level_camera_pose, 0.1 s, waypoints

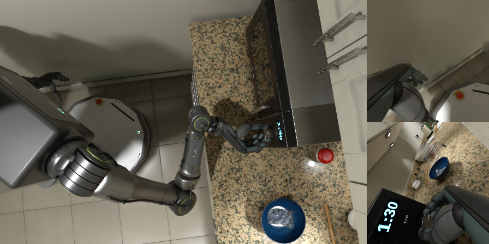R 287 1026 41, 95 16 28, 21 36 -91, 31, tips 18 31 148, 26 79 150, 4 80 149, -15 73 145, -32 75 130. L -675 1609 315, 29 87 -39, -6 -39 -92, 114, tips 18 13 147, 25 -124 148, 5 -125 149, -15 -125 145, -33 -123 122. Camera 2098, 0 100 8, 100 0 0
R572756260595516528521536409031t500500500i500500500m500500500r500500500l500500500 L331902329529587461494461408114t500500500i500500500m500500500r500500500l500500500

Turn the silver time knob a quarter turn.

R570756260595516529522536409018t500499500i500501501m500501501r500501500l500501500
